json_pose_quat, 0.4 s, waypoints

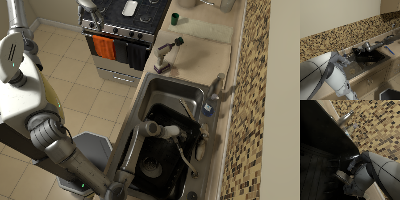R 616 -396 256, 16 -32 -93, 97 -14 21, 45, tips 14 20 134, 24 82 135, 7 81 135, -12 82 131. L 430 252 638, -24 -25 -94, -65 76 -3, 104, tips 9 10 133, 25 -112 135, 6 -113 135, -11 -113 131. Camera 293 -690 1449, 23 43 -87, 88 -47 0
{"right": {"position": [0.616, -0.396, 0.256], "rotation": [0.177, 0.754, 0.630, -0.045], "gripper": 0.045, "thumb": [0.014, 0.020, 0.134], "index": [0.024, 0.082, 0.135], "middle": [0.007, 0.081, 0.135], "ring": [-0.012, 0.082, 0.131]}, "left": {"position": [0.430, 0.252, 0.638], "rotation": [0.160, 0.338, -0.924, 0.076], "gripper": 0.104, "thumb": [0.009, 0.010, 0.133], "index": [0.025, -0.112, 0.135], "middle": [0.006, -0.113, 0.135], "ring": [-0.011, -0.113, 0.131]}}

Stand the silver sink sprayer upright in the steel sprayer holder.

{"right": {"position": [0.619, -0.404, 0.236], "rotation": [0.178, 0.754, 0.630, -0.044], "gripper": 0.040, "thumb": [0.014, 0.022, 0.134], "index": [0.024, 0.079, 0.135], "middle": [0.007, 0.079, 0.135], "ring": [-0.012, 0.080, 0.131]}, "left": {"position": [0.431, 0.252, 0.638], "middle": [0.007, -0.113, 0.135]}}
